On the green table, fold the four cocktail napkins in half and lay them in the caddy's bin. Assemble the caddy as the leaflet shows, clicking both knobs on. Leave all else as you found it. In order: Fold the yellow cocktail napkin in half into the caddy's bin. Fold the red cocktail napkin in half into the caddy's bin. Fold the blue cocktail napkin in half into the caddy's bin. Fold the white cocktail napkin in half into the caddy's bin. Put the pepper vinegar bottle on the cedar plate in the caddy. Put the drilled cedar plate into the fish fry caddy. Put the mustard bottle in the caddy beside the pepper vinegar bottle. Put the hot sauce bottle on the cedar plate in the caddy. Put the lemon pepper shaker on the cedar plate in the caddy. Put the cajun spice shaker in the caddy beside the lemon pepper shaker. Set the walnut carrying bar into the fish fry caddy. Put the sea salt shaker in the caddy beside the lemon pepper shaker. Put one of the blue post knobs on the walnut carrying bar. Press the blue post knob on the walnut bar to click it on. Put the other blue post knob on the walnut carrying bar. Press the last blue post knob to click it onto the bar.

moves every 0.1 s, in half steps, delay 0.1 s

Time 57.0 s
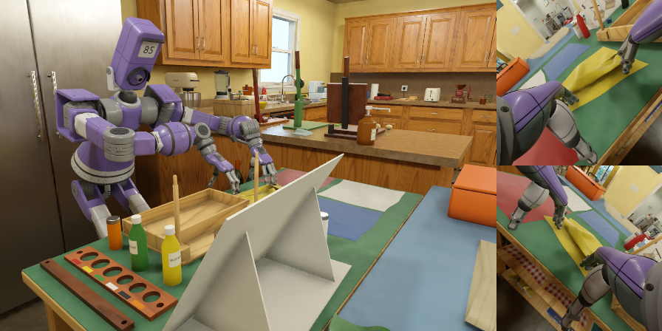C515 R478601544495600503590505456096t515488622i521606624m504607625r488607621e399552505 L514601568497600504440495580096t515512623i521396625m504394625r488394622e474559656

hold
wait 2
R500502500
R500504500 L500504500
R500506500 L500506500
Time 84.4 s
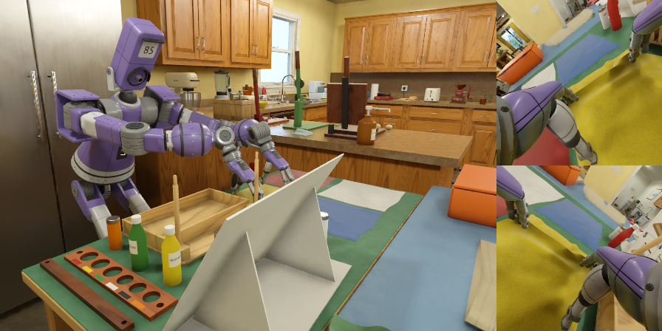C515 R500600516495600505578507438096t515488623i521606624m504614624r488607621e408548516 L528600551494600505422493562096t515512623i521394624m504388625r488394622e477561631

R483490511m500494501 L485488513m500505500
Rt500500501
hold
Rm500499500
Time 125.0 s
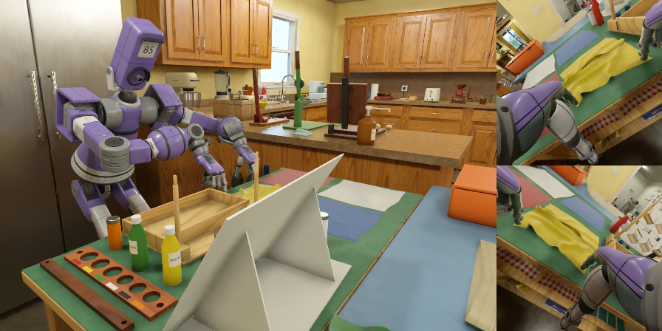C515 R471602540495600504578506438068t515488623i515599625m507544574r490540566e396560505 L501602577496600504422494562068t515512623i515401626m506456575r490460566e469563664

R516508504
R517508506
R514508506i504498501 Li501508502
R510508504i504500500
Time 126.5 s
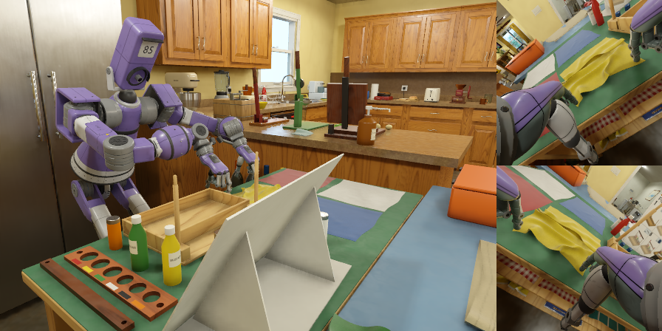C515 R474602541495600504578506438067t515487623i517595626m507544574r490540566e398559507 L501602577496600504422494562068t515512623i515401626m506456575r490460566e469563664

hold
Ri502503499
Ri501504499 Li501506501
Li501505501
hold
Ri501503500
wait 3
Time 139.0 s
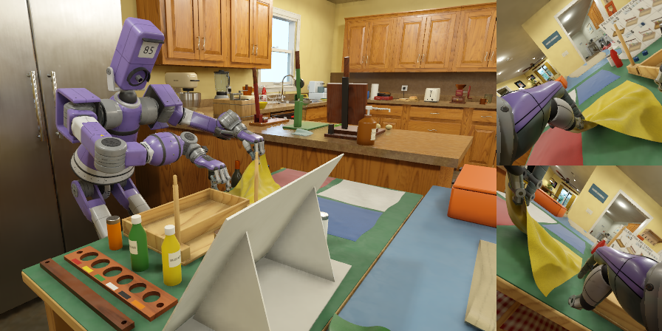C515 R478598532526594480575467442024t515520624i515574625m507544575r490540566e393560502 L511580562526594478429534561000t510458625i517450625m506455563r490457555e471563660

R503500525 L501500501500510500500t506484495i503515494
R503500528 L501500501500512500500
R509500531 L501500501500514500500i503515494
R513500532500502497500 L501500501500516500500t506484495
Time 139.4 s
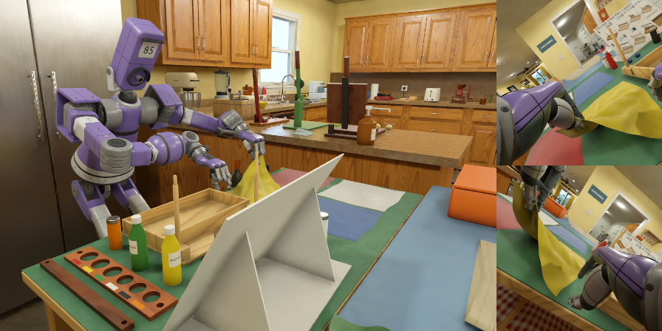C515 R479598538526594479574466442024t515520624i515574625m507544575r490540566e397561506 L511580562524594476434534567000t510459625i517450625m506455563r490457555e471562662

R517502537e526502531 L501500501500516500500
R521504538500500500500e529498534 L501500501500518500500
R527504538e529498537 L501498501500518500500
R533506538e529500539 L501498501500520500500
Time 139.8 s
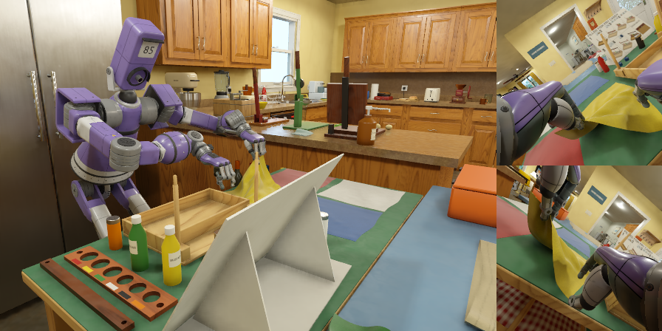C515 R483598545527594479573466441024t515520624i515574625m507544575r490540566e402561513 L511580562521594473443534575000t510459625i517451625m506455563r490457555e470560665

R537506531e527500538 L501500501499520501500
R540504525e526496537 L501500501500520500500
R540502517 L501500501500518500500
R537502511 L501498501500516500500
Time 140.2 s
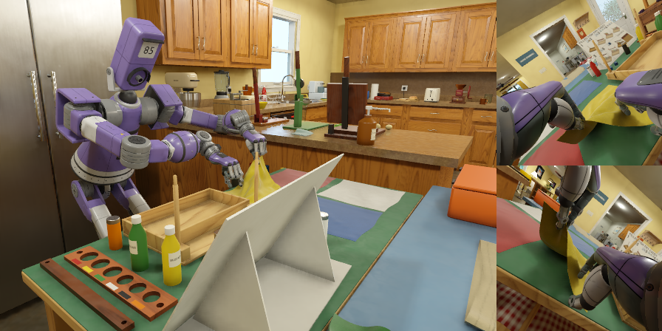C515 R491599551526594479573466441024t515520624i515574625m507544575r490540566e408561521 L511580562517594470454534582000t510459625i517452625m506455563r490457555e470558666

R530502501 L501500501500514500500
R525500494 L500500500500512500500
R521500487 L500500500500510500500
R518500484 L500500500499510501500i502512495e501492501
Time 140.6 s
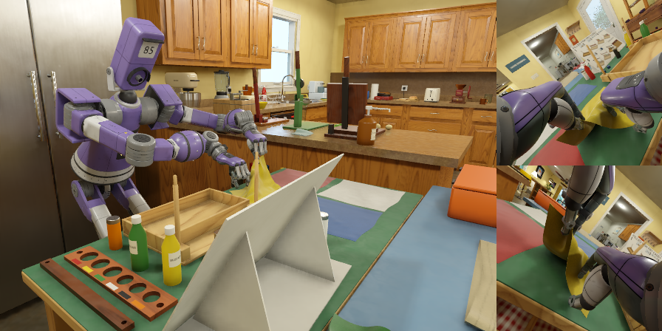C515 R497600550526594479573466441024t515520624i515574625m507544575r490540566e410560524 L511580562514594469461534586000t509459625i517452625m506455563r490457555e470557667

R515500484 L501500501499508501500
R513500484 L501500501500506500500
R507500490
L500500500500502500500
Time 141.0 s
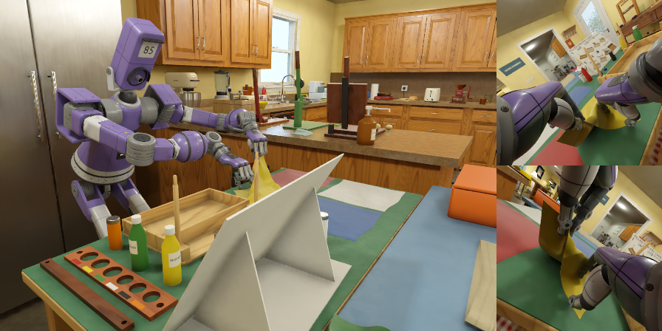C515 R500600547526594479573466441024t515519624i515574625m507544575r490540566e410560523 L511580562513594468465534587000t509459625i518452624m506455563r490457555e470556667

hold
hold
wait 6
R494498497 L499500501500498500500
R487494493 L499502501500494500500
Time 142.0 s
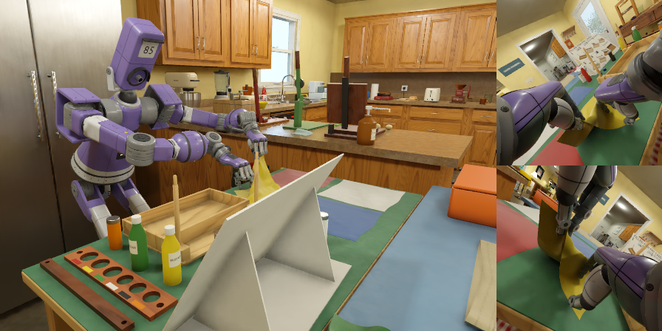C515 R499600547527594479573466441024t515520624i515574625m507544575r490540566e409560523 L511580562512594468466534587000t509459625i518452624m506455563r490457555e470556667

R482492490 L497504503500492500500
R480492489 L496506504500492500500
R476490487 L494508506500490500500
R472488486 L493512507501488499500
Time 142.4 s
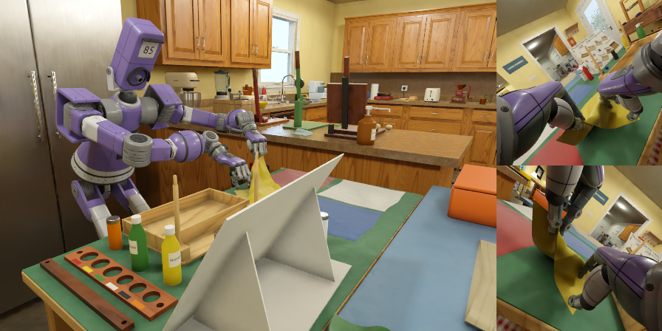C515 R496598545527594479573466441024t515520624i515574625m507544575r490540566e407560519 L511581563514594469461534585000t509459625i518452624m506455563r490457555e470556668

R467486482503500503500e483490466 L489516509501486499500
R464484479503500506500 L486516509500484500500
R460480478506500508500 L483520511500482500500
R457478478507500510500 L480522514500482500500
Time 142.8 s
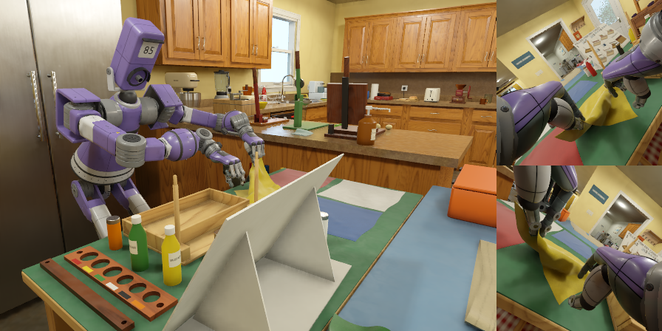C515 R489595542525595480574468441024t515519624i515574625m507544575r490540566e403558511 L509584565518594470452534581000t509459625i518452624m506455563r490457555e468557671

R456478476509500511500 L477526514500482500500
R459480479509500511500 L477528514500480500500
R463488483510500513500e479488473 L477528514501480501500
R469494489510500513500 L477526514500482500500
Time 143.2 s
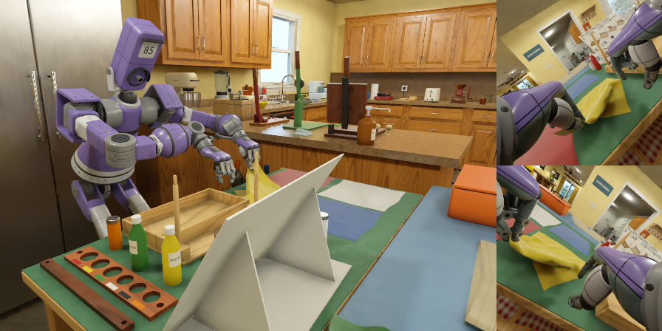C515 R479591537518597486576478439024t515519624i515574625m507544575r490540566e398557505 L504589568522594473441534573000t509459625i518452624m506455563r490457555e466559673

R470494493510500513500 L477526514500482500500
R472496497510500515500 L477528514500484500500
R476498502509500514500 L480524511500486500500
R482498504509500511500 L485522510503486500500
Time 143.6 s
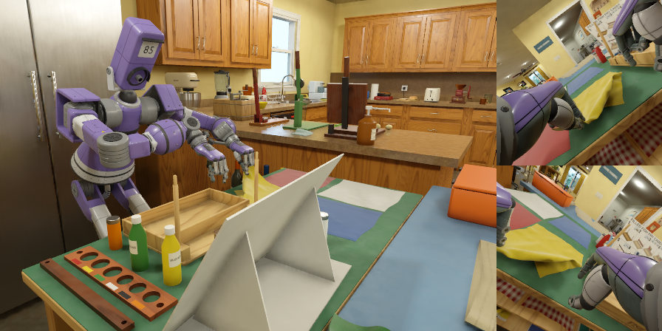C515 R473590536508599493578489438024t515519624i515574625m507544575r490540566e395556502 L500595571524594476433535566000t509459625i518452624m506455563r490457555e464562675

R484500504507500510500 L486520509501488501500
R487500504506500508500 L486516509500490500500
R489500506504500507500 L489514509500492500500
R490498504504500504500 L490510507500494500500
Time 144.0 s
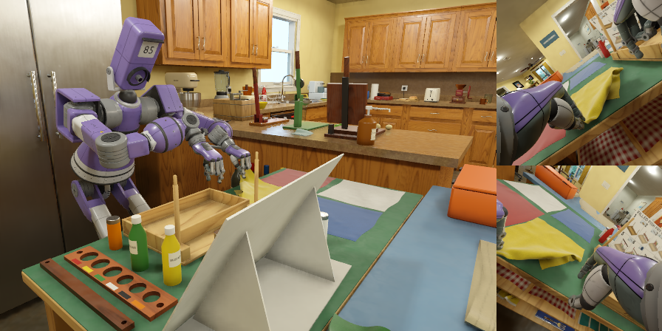C515 R470590538502600498578497438024t515519624i515574625m507544575r490540566e395556502 L497598573526594478428534560000t509459625i518452624m506455563r490457555e462565675

R494500503503500503500 L494508503500496500500
hold
hold
hold
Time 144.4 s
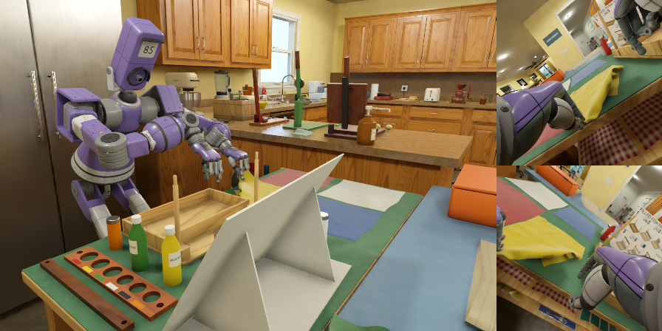C515 R469590538500600500578500438024t515519624i515574625m507544575r490540566e395556502 L496600574527594479427534558000t509459625i518452624m506455563r490457555e462565675

Ri500501500
Rt500496501i500505501m499500504
Rt500487502i503514502m499505522
Rt500477500i504523500m498528543
Rt500474498i508525498m499552544
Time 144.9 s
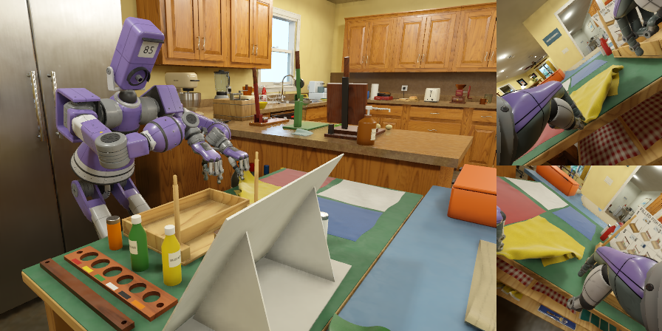C515 R469590538500600500578500438046t515507626i517588627m505549598r490540566e395556502 L496599574527594479427534558000t509459625i518452624m506455563r490457555e462565675

Rt500481497m498553527
Ri504509498m503535507
Rm502517500
hold
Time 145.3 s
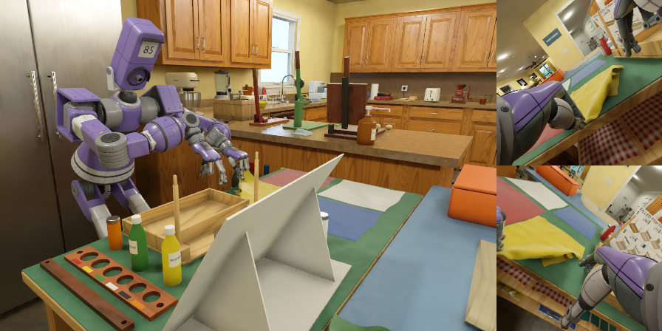C515 R469590538500600500578500438096t515489623i523606624m506602625r490540566e395556502 L496599574527594479427534558000t509459625i518452624m506455563r490457555e462565675

Rt500499500m501504500
hold
R500500503501496501500
R501500504501490501500
R501500504501486501500
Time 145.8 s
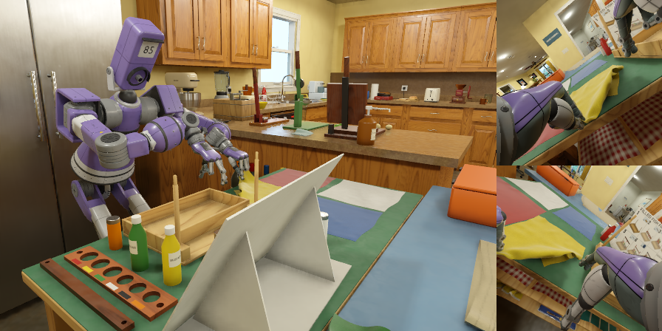C515 R469590538500600500580500439096t515488623i523606624m506606625r490540566e395556502 L496599574527594479427534558000t509459625i518452624m506455563r490457555e462565675

R501500504500482500500
R503502503501480501500
R504504504500476503500
R506504506500474503500e493492490
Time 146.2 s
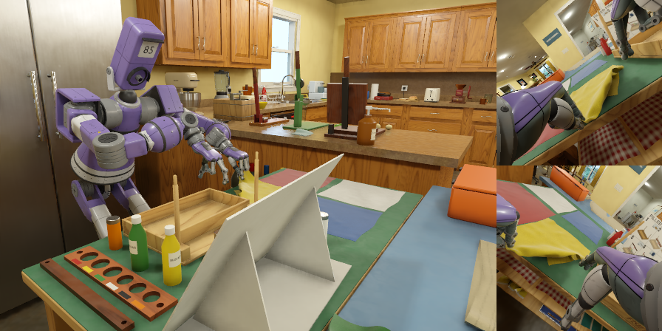C515 R469590539499600501587501450096t515488623i523606624m506606625r490540566e393556500 L496599574527594479427534558000t509459625i518452624m506455563r490457555e462565675

R507506507500470503500
R509506506501468501500
R509508506503464503500
R510510507503464503500
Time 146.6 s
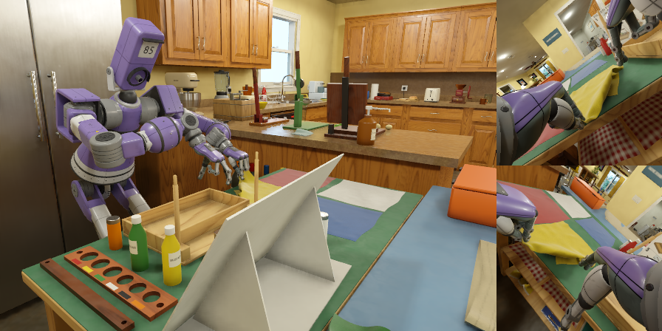C515 R471591541497600500596503471096t515488623i523606624m506606625r490540566e391555499 L496599574527594479427534558000t509459625i518452624m506455563r490457555e462565675

R511510506501464504500
R511512506501466501500
R511512503501468501500
R513516501500472500500
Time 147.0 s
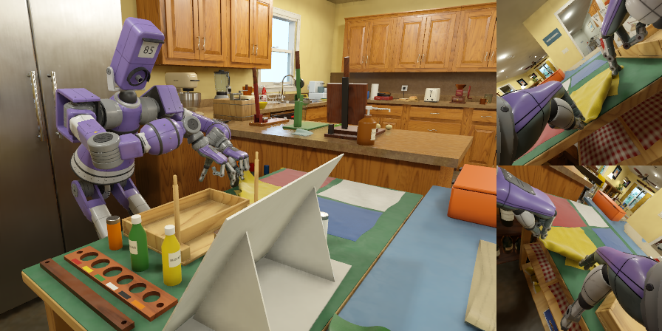C515 R473594542495600500600505495096t515488623i523606624m506606625r490540566e391556498 L496599574527594479427534558000t509459625i518452624m506455563r490457555e462565675

R513516501500474500500
R511520500500478500500
R508520500500484500500
R506526500500490500500
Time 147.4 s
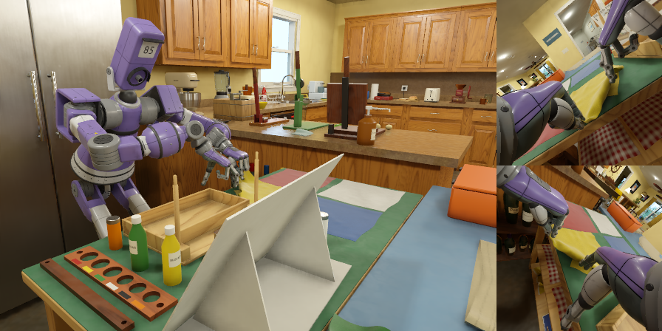C515 R475597542494600499599506513096t515488623i523606624m506606625r490540566e391557499 L496599574527594479427534558000t509459625i518452624m506455563r490457555e462565675

R503528500e499508501
R503520500 Le503492500
hold
R500502500
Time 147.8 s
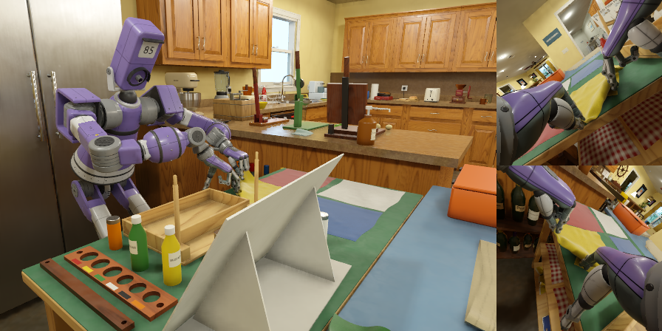C515 R476601542494600499599506516096t515488623i523606624m507606625r490540566e391558499 L496599574527594478427535558000t509459625i518452624m506455563r490457555e462564675

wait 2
R500502500
R500504500m499501500
hold
R499504499
R491504494
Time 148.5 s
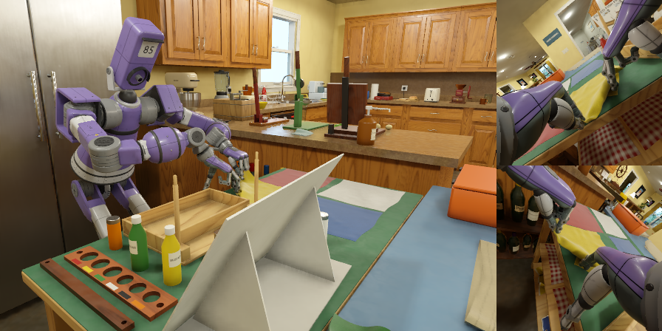C515 R476601542495600499599505516096t515488623i523606624m506606625r490540566e390559499 L496599574527594478427534558000t509459625i518452624m506455563r490457555e462564675

R483504492m500501501 L500500500
R477504489
R476504490
R476504490m499495501
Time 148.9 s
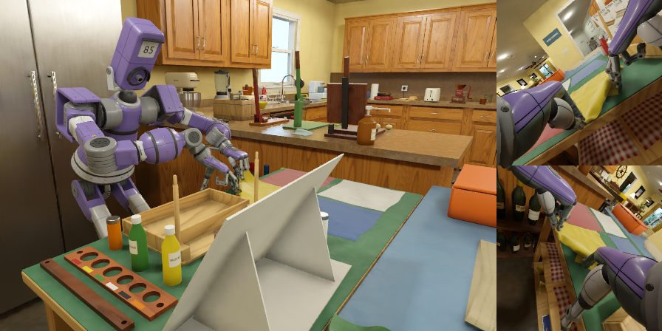C515 R472602540495600499599505516096t515488623i523606624m507611625r490540566e387559497 L496599574527594478427534558000t509459625i518452624m506455563r490457555e462564675

R476504490m499493501
R476504487m499492501
R476504487
R476504487m499492502
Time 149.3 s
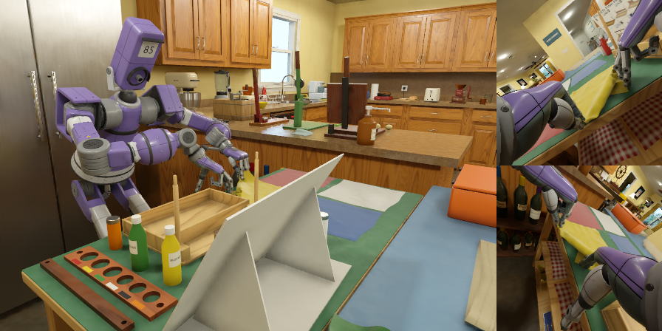C515 R468602538496600499599505516096t515488623i523606624m506609625r490540566e383560494 L496599574527594478427534558000t509459625i518452624m506455563r490457555e462564675

R476504490
R474504489500500503500m500492502
R474504489
R474504489m500492501
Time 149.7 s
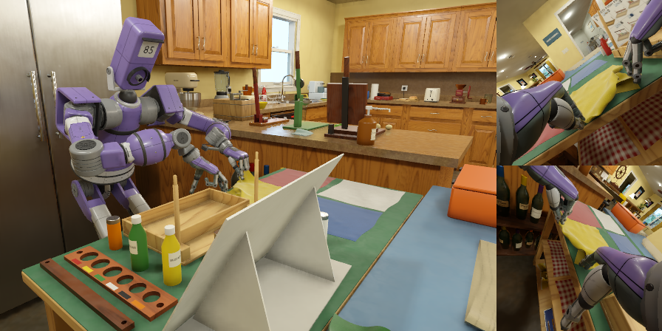C515 R463602536496600499599504516096t515488623i523606624m506608625r490540566e378560492 L496599574527594478427534558000t509459625i518452624m506455563r490457555e462564675

R476504490m500492501
R476504490
R477504489m499493501
R483504492m499493501
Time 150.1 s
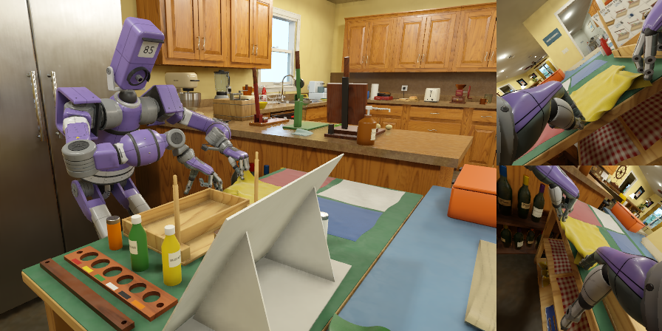C515 R459602535496600499599505516096t515488623i523606624m506605625r490540566e374560489 L496599574527594478427534558000t509459625i518452624m506455563r490457555e462564675

R493504496m499496501
hold
Rm500497501
Rm500498501
hold
Rm500499501
hold
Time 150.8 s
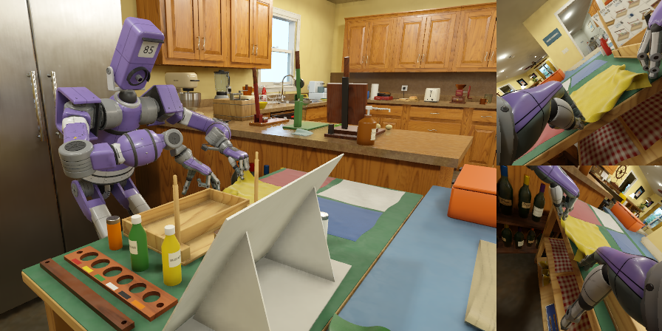C515 R458601534496600499599505516096t515488623i523606624m506604626r490540566e373560489 L496599574527594479427534558000t509459625i518452624m506455563r490457555e462564675

R501496501500498500500m500500501
R506486506500492503500m500501500
R509482514500484503500
R513488524500478503500m500502499
R513502527500476500500
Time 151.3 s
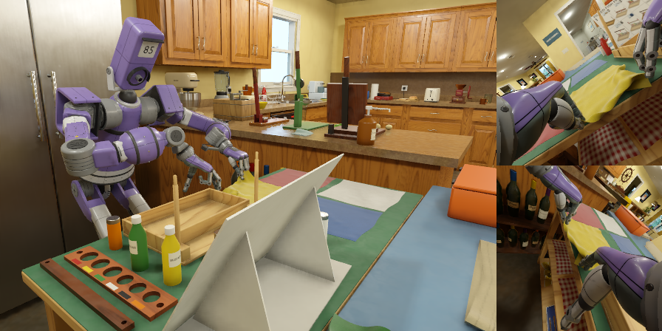C515 R459599537495600499596506526096t515488623i523606624m506605626r490540566e376559490 L496599574527594479427534558000t509459625i518452624m506455563r490457555e462564675

R511516517500478500500
R507520507500486500500
R503512500500494500500
Rm500501500
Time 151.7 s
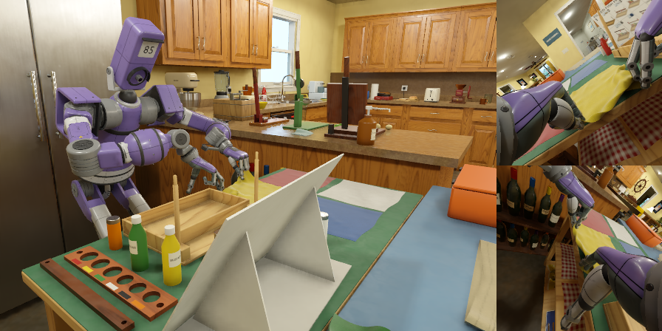C515 R461601539495600498593505536096t515488623i523606624m506605625r490540566e378560491 L496599574527594479427534558000t509459625i518452624m506455563r490457555e462564675

hold
Rm501502500
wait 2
R499506501m501503500
hold
R499504499
R493504493
R489504489m501503499
